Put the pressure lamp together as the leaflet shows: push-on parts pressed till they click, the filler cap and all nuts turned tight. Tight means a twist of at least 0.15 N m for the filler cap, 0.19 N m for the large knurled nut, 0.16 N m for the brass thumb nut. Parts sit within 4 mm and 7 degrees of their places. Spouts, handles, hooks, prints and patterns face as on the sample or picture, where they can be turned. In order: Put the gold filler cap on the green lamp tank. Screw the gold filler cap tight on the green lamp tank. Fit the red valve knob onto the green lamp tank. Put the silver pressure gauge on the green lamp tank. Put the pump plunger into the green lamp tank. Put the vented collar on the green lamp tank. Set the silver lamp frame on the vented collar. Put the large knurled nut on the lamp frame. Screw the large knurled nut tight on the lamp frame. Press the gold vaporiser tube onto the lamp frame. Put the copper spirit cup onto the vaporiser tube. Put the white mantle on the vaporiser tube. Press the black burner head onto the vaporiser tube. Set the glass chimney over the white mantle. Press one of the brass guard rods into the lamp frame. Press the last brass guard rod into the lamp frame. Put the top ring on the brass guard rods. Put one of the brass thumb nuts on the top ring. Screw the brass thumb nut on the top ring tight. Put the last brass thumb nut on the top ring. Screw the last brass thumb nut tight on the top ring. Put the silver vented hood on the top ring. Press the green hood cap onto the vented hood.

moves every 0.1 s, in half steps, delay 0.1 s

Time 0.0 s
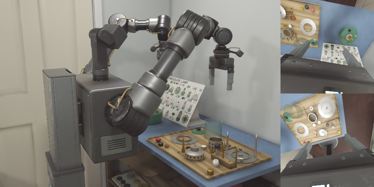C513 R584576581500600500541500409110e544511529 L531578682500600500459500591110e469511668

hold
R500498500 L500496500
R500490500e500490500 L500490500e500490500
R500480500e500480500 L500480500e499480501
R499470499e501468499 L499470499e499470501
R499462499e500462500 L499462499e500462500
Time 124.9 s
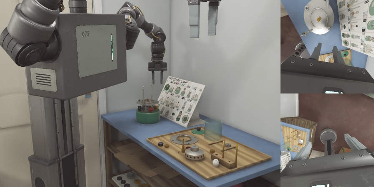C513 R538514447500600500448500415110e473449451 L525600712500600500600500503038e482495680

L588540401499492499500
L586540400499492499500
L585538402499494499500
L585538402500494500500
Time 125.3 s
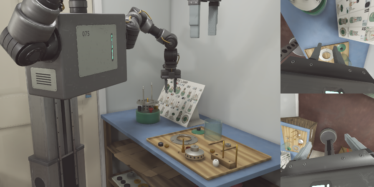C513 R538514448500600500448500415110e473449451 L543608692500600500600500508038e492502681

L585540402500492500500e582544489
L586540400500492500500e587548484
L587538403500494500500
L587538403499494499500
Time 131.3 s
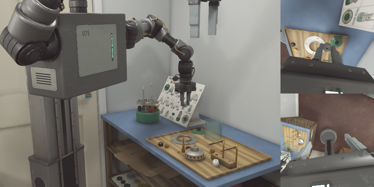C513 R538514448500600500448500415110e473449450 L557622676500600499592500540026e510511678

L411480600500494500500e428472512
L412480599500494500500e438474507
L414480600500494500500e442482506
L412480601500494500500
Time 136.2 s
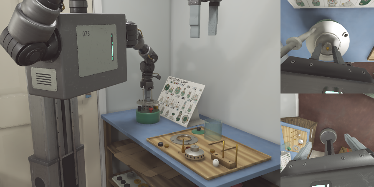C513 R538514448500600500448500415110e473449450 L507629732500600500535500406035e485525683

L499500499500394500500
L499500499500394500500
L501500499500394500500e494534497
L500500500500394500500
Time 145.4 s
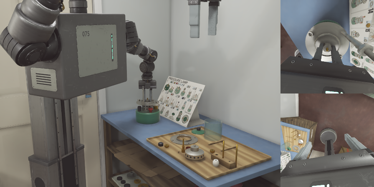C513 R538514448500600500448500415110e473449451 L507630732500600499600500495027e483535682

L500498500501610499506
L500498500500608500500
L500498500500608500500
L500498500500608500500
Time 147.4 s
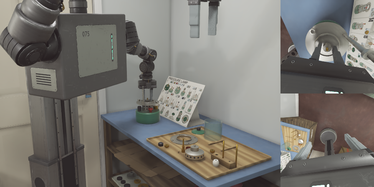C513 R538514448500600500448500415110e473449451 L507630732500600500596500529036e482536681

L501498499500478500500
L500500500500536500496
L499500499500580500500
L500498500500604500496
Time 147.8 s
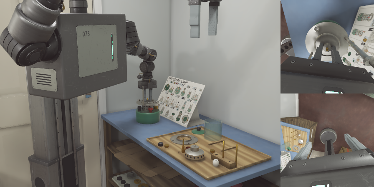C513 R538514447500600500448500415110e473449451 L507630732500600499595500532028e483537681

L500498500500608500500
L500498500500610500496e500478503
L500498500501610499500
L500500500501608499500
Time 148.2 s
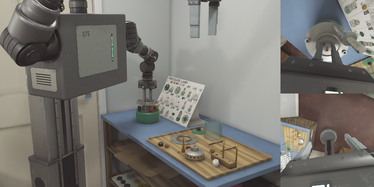C513 R538514448500600500448500415110e473449451 L507630732500600500590500457027e483533682

L500500500500608500500
L500500500500608500500
L500500500500602500500
L500500500500564500500
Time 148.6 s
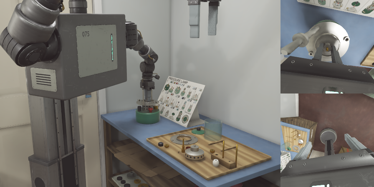C513 R538514447500600500448500415110e473449451 L507630731500600500535500406027e484527683

L500500500500526500500
hold
hold
L499498501500456500510
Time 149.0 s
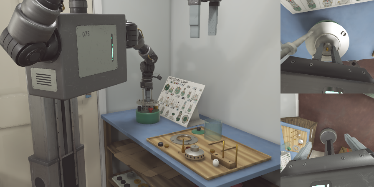C513 R538514447500600500448500415110e473449451 L507630731500600500515500401027e485524683

L499498501500414500509e489528497
L500498500500394500500
L499500499500392500500
L499500499500392500500
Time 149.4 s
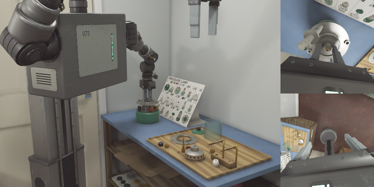C513 R538514448500600500448500415110e473449450 L507630732500600500566500425036e483528682

L499500499500392500500
L499500499500394500500
L500500500500394500500
L500500500500392500500
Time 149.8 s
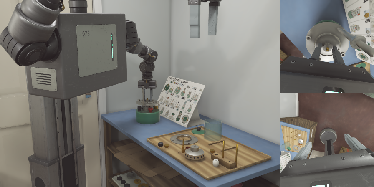C513 R538514448500600500448500415110e473449450 L507630732500600500600500492036e482534682

L500500500499400501496
L499500499499434501500
L501500499500478500500
L500498500500534500496
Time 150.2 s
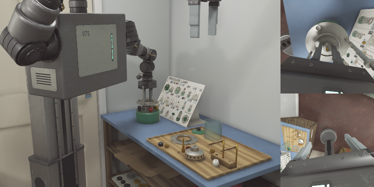C513 R538514448500600500448500415110e473449450 L507630731500600499588500547032e483538681

L499498501500580500500
L500498500500604500496e499486501
L501500499500610500500
L500500500500608500500
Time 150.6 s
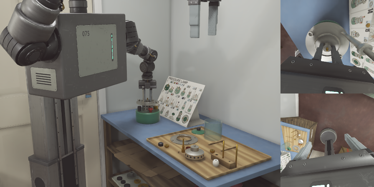C513 R538514448500600500448500415110e473449450 L507630732500600500599500485027e483535682

L499500499500608500506
L499500499500608500500
L499500499500608500500
L499500499499608499500
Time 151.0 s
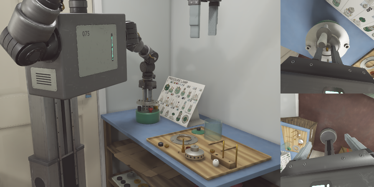C513 R538514447500600500448500415110e473449450 L507630732500600500567500426027e483530682

L499500499499600499500
L499500499500564500500
L497500500500526500500
hold
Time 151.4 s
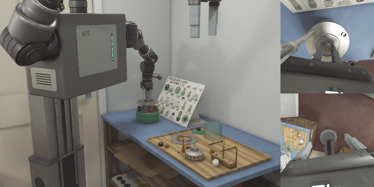C513 R538514448500600500448500415110e473449450 L507630731500600500516500401027e485525683

hold
L499500501500458500510
L499500501500416500509
L500500500500392500500
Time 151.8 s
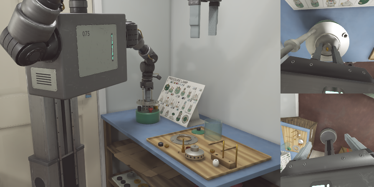C513 R538514447500600500448500415110e473449450 L507630732500600500533500406036e484525683

L499500499500390500500e490536496
L500500500500392500500
L500500497499392499500
L501500499500394500500
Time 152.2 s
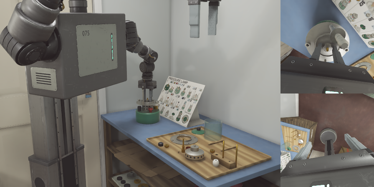C513 R538514448500600500448500415110e473448450 L507630732500600500590500456036e483532682

L500500500499394501500
L500500500499394501500
L500500500500400500496
L499500499500432500500
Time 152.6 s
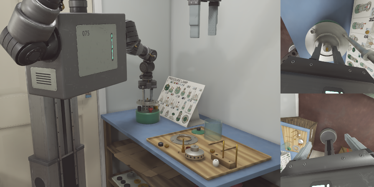C513 R538514448500600500448500415110e473449450 L507630731500600499596500529036e483537681

L499500499500476500496
L500498500500536500500
L500498500500582500496
L500500500500604500500
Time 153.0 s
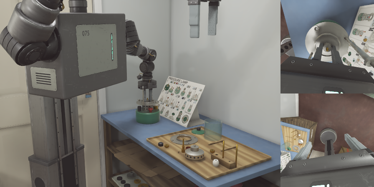C513 R538514447500600500448500415110e473449450 L507630731500600499595500531027e483538681

L500500500500608500496
L500500500500610500500
L500500500501608499500e496478507
L500500500501608499500
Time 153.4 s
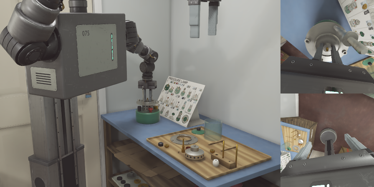C513 R538514447500600500448500415110e473449450 L507630731500600500590500457027e484533682

L500500500500608500500
L500500500500610500500
L500500500500600500500
L500500500500566500500
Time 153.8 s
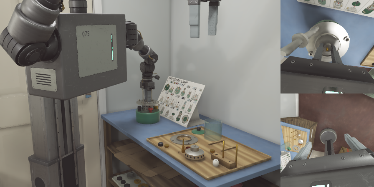C513 R538514447500600500448500415110e473449451 L507630731500600500535500406027e484527683

hold
hold
hold
L500500500500458500510
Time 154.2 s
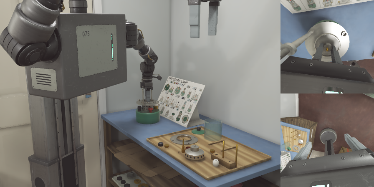C513 R538514447500600500448500415110e473449451 L507630731500600500516500401027e485525683

L500500500500416500509e489528497
L500500500500394500500
L497500500500392500500
L497498500500392500500
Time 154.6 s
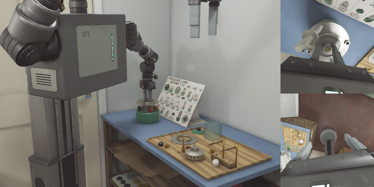C513 R538514448500600500448500415110e473449451 L507630732500600500566500425036e483529682

L500498500500392500500
L501500499500392500500
L501500499500394500500
L500500500500392500500
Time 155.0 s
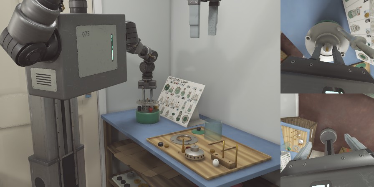C513 R538514447500600500448500415110e473449451 L507630732500600500600500492036e483534682

L500498500499400501496
L499500499499434501500
L499500499500478500500
L500500500500536500496
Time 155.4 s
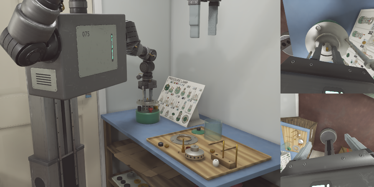C513 R538514448500600500448500415110e473449451 L507630731500600499588500547032e483538681

L500498500500580500500
L500498500500604500496e499482501
L500500500501608499500
L500500500501608499496
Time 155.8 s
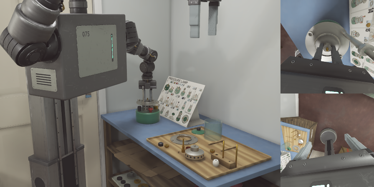C513 R538514448500600500448500415110e473449451 L507630732500600499600500494027e483536682

L500500500500608500500
L500500500500608500500
L500500500500608500500
L500500500500608500500
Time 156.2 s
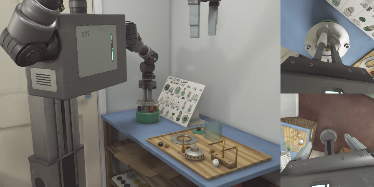C513 R538514447500600500448500415110e473449451 L507630732500600500567500426026e483530682

L500500500500600500500e507480501
L499500499500564500500
L499500499500526500500
hold
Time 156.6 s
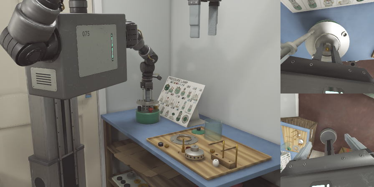C513 R538514448500600500448500415110e473449450 L507630731500600500516500401026e485526683

hold
L500500500500456500510
L500500500500414500509
L500500500500394500500
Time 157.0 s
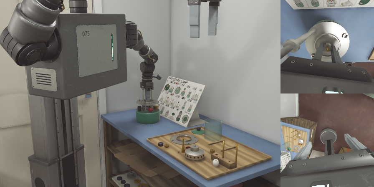C513 R538514448500600500448500415110e473449450 L507630731500600500534500406026e484526683

L497500500500392500500
L500500500500392500500
L500500500500392500500
L500498500500392500500
